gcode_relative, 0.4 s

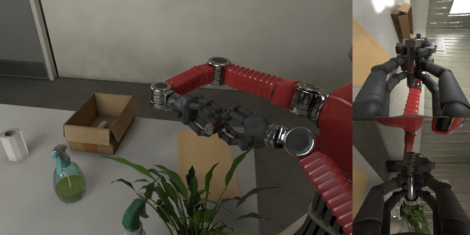R 480 -278 194, -20 98 -3, -2 3 100, 14, tips 18 -16 146, 18 15 146, -18 15 146, -18 -15 146. L 460 -274 194, 19 -97 -18, 2 -18 98, 14, tips 18 15 146, 18 -15 146, -18 -15 146, -18 15 146. Camera 962 232 642, -47 -71 -53, -83 56 -1

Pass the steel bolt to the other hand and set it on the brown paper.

T1 G91 G1 X0.0 Y-1.1 Z0.0 A0.0 B0.0 C0.0 S18.3
T1 M100 (thumb) 0.0 -13.6 4.5
T1 M100 (index) 0.0 17.6 6.8
T1 M100 (middle) 0.0 18.7 7.0
T1 M100 (ring) 0.0 -18.2 7.8
T2 G91 G1 X0.0 Y0.0 Z0.0 A0.0 B0.0 C0.0 S0.4
